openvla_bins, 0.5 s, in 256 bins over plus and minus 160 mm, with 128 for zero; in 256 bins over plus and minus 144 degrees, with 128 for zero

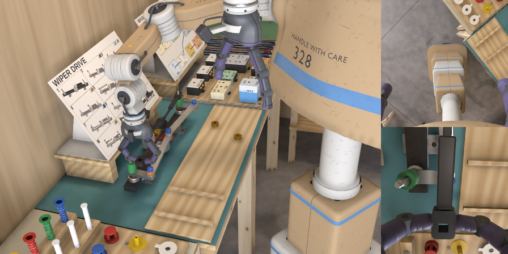R -143 106 1293, 7 84 54, 94 12 -31, 20, tips 0 -19 129, 0 17 131. L 96 -76 828, 7 84 54, -54 -42 73, 126, tips 0 75 146, 0 -74 147. Base. Camera 915, -7 -84 -54

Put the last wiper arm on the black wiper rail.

101 104 159 128 128 128 11 128 128 128 128 128 128 128 128 128 128 128 128 255 128 128 128 128 128 128 128 128 128
